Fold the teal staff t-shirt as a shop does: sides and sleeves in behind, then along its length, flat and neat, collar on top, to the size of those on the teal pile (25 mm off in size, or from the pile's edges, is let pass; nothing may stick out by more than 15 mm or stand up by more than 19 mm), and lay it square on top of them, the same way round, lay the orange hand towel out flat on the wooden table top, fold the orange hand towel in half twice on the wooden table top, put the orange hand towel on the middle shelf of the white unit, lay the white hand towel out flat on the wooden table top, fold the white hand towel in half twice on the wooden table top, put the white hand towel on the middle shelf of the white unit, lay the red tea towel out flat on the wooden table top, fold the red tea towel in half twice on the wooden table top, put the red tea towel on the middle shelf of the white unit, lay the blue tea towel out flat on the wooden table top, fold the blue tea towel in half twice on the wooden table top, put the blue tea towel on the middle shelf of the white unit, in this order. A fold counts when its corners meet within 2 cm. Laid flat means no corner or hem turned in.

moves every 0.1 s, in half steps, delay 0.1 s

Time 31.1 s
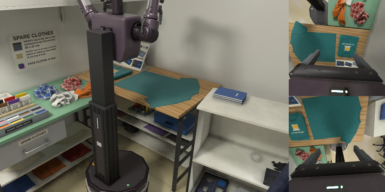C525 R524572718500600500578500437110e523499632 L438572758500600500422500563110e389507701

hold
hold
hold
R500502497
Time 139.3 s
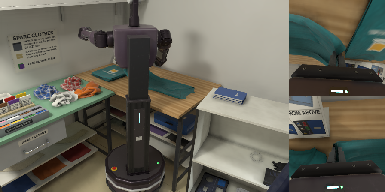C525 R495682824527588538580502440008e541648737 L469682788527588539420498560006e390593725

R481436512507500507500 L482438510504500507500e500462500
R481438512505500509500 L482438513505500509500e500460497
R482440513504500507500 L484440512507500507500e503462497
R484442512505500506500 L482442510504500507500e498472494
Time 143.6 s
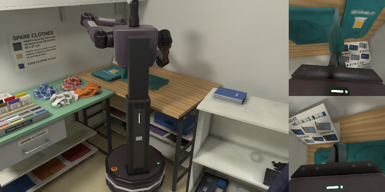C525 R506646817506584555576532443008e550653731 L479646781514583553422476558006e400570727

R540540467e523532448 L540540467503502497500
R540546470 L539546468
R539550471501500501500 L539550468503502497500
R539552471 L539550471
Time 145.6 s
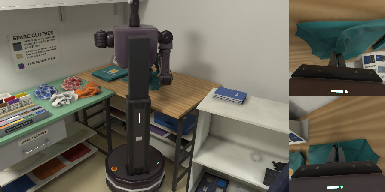C525 R546694788501582558574539445008e543665666 L520695752517581556422476558006e440616735

R527528479503500500500e473492481 L525526477e517542483
R518520484e486496491 L517518483e511526488
R508508491501500501500e497498497 L508508491e506512495
R502500496e501500501 Le501504499
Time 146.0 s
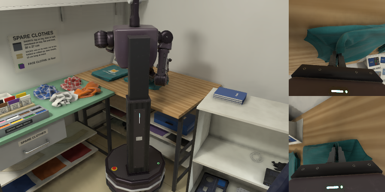C525 R552700784500581559573541445008e539664662 L525700748517581557422476558006e443622732

Re501500504 L499498499
hold
hold
hold
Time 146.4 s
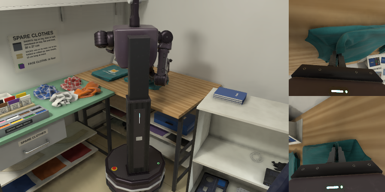C525 R552700784500581559573541445008e539663662 L525700748518580557422476558006e443622732

hold
hold
R496496498 L496498498
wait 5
R502504496499500499500 L502504496
R505508493496500496500 L505510493497500500500
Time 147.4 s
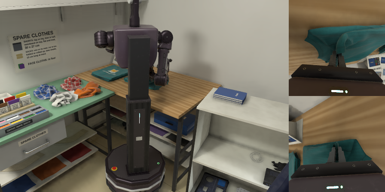C525 R551700784500581559573541445008e539663662 L525700748518580557422476558006e443622732

R510514491495500491500 L509514489496500498500
R512518489494500490500 L512518487495500497500e499516493
R513520488491500490500 L512520487495500497500e496522490
R512518487491500490500 L511518488495498497500e498520491
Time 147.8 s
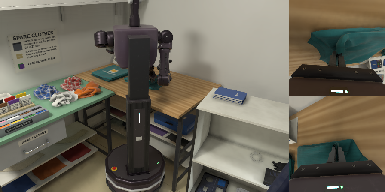C525 R554705782506584554576532443008e548663662 L528705746519582553422480559006e443626730

R511514488495500491500 L508514491496500496500
R508512491496500493516 L506510492497500497518
L503504495
R500500497
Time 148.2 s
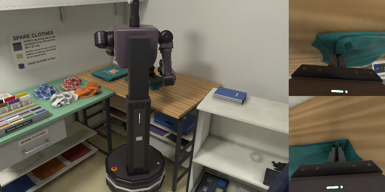C525 R556707781510585551577526442008e554663662 L529707745520583552421482559006e443627729

hold
hold
hold
R499498499499500499500 L499500499499500499500
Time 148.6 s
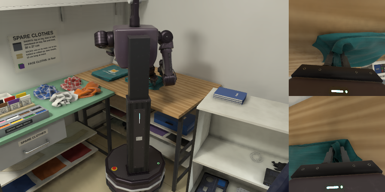C525 R556707780510585551577526442024e554663662 L530707745520583552421482559024e443627730

R499500499496500496500 L499500499497500497500
R499502499492500491500 L499502499493500495500
R500504497487500485500 L502504496489500491500
R503504495481498482500 L503504495487500488500
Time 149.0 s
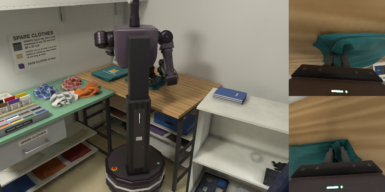C525 R556708780514587547578519441024e564662666 L530708745522585548421487559024e441627730

R506504492480498480500 L505504493487500488500
R508502491481500482500 L506502492488500489500
R512502487489500488500 L511502485492500491500
R515500484496500496500 L517500483
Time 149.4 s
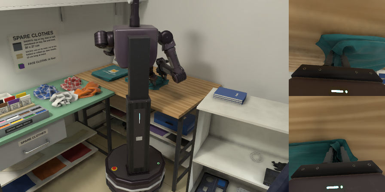C525 R558709779526590535580500440024e577659676 L531709744529587540420499560024e437627730

R520500477499500499500 L521500479499500499500
R524500476499500499500 L524500479499500499500
R525500477 L524500479e523504496
R522498480499500499500 L524498479500500497500e523502496
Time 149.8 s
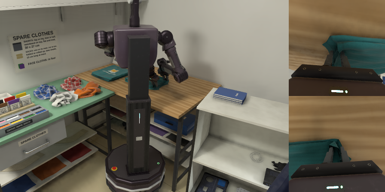C525 R563709775527590534580498440024e576659670 L536709739531587539420502560024e442629729

R519498483 L519500483e517504495
R514496485500500497500 L514496485499500499500e513504497
R509482489 L511482488
R508468491499500499503 L509468489499500499503
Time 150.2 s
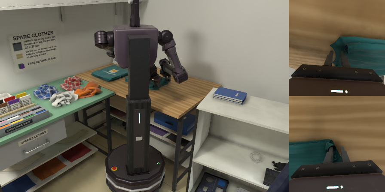C525 R567709772528590534580497440024e576658666 L540709736532587538420503560024e445630728

R505460493499502499503 L505462493
R499456499500500497508 L497458497499500499508
R487454506500500497500 L488456505
R477456513500500494513 L478456514497500497511e474484513
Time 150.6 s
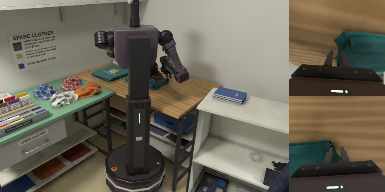C525 R567699771530589533580496440032e579657668 L541699736533587537420505560032e443630728

R465456523500500494500 L465456523e458480516
R459456529500500494503 L456456529499500496503e450480513
R462462526499500496500 L459464526499500496500e453482510
R469472519499500496500 L468472518
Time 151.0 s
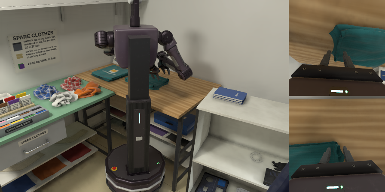C525 R559690777534588533580492440040e586655683 L532690742536586536420508560040e433625731

R483484507 L483484507
R494494500 L496494501500500500500
hold
R499498499
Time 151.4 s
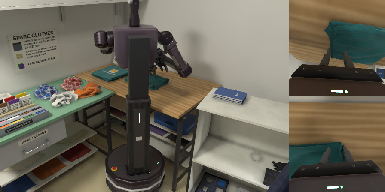C525 R557688779535588533579491440040e586655686 L530688743536586536420508560040e431624732

hold
hold
L496500498
R496498498
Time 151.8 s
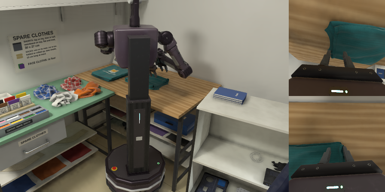C525 R557688779535588533580491440040e586655686 L530688743536586536420508560040e430624732

hold
hold
hold
B504503499
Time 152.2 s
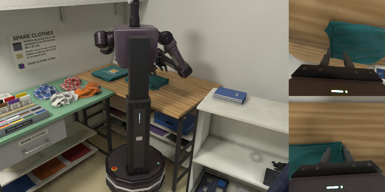C525 R557688779535588533580491440040e586655687 L530689743536586536420508560040e430624732

B513510496
B523517493
R493500504 L491500505 B527520491
B521517493
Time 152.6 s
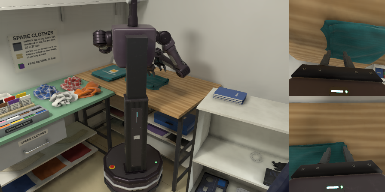C525 R551688785535588532578491439040e579655692 L524689750537586535421508561040e424624740

B510508497
hold
hold
hold
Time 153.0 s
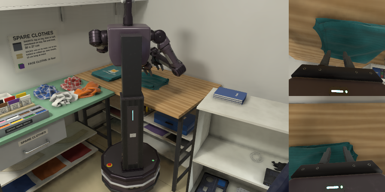C525 R551688785535588532578492438040e577654693 L523688750537586535422508562040e423624742

hold
hold
hold
hold
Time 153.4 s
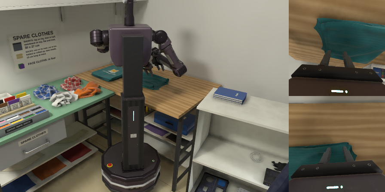C525 R549688787535588532578491438040e577655694 L522689752537586535422509562040e422624742

hold
hold
R486498505497500500500 L485500508497500500500
R469500517494500502504 L469500517494500502503
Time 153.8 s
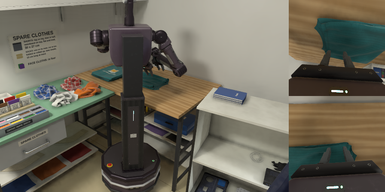C525 R548688787535588531578491438040e576655695 L521689753536587534422509562040e421624742

R453500526491502502500 L454500527490502504500
R443502529489502502506 L444502534487502503506
R439500533488502505500 L441502536486502505500
R437500532487502506506 L441502533487502506508
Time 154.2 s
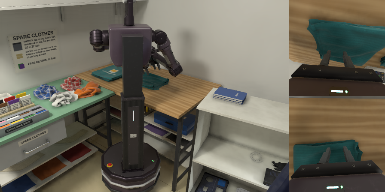C525 R537689794533591524577488438046e567659707 L510689759534590526422512562046e412622742

R439500530487500506500 L443500535487502506500
R440500532488500505500 L441502536486502505500e466478501
R439502530487502503500 L441502536486502505500e467480499
R439502533488502505505 L440502535487502506505
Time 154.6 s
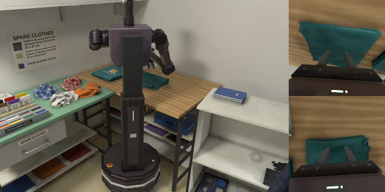C525 R522690802530595512577484438053e554660720 L496690769530594514423516562053e404619742

R439500533488502505500 L440502535487502506500
R439500530488502505500 L441500536486502505500
R439500530488500505500 L443500535486502505500
R442502531488500505503 L444502534488502505503
